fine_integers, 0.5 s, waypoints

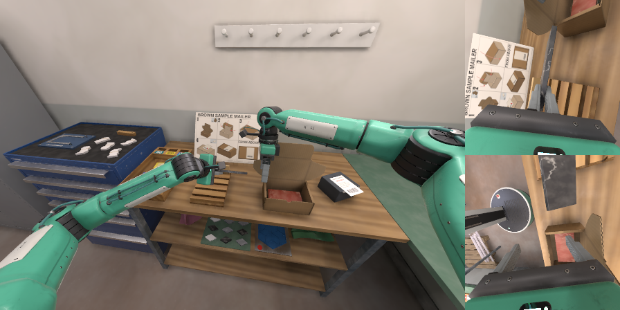R 616 -35 200, -22 0 -97, 97 1 -22, 96. L 643 147 160, 71 -33 -62, -66 0 -75, 9. Base. Camera 144 15 593, 82 13 -56, 15 -99 0
61589,-3520,19992,-20890,-21137,2353,9557,64337,14724,16037,-16557,19250,-11187,923,0,0,0

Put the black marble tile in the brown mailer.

62049,4555,20229,-20123,-20538,3557,9557,59154,9248,17447,-13478,17065,-13132,23,-4,0,1
